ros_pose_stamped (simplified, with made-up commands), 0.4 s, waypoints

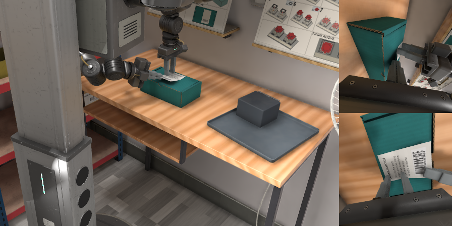R 533 -76 886, 3 -1 -100, -98 20 -3, 28. L 456 -64 891, 79 -51 -35, 29 -19 94, 0. Base. Camera -852 -721 1584, 78 36 -51, 44 -90 5
right_pose: {position: {x: 0.5334, y: -0.0758, z: 0.8859}, orientation: {x: -0.631, y: 0.776, z: -0.014, w: 0.011}}
right_gripper: {position: 0.0285}
left_pose: {position: {x: 0.4558, y: -0.0636, z: 0.8910}, orientation: {x: 0.721, y: 0.392, z: 0.272, w: 0.503}}
left_gripper: {position: 0.0002}
base: {forward: 0.0000, left: 0.0000, turn_left: 0.000}

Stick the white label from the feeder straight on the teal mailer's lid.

right_pose: {position: {x: 0.5287, y: -0.1013, z: 0.8909}, orientation: {x: -0.630, y: 0.776, z: -0.017, w: 0.012}}
left_pose: {position: {x: 0.4557, y: -0.0634, z: 0.8915}, orientation: {x: 0.719, y: 0.391, z: 0.274, w: 0.504}}
left_gripper: {position: 0.0010}
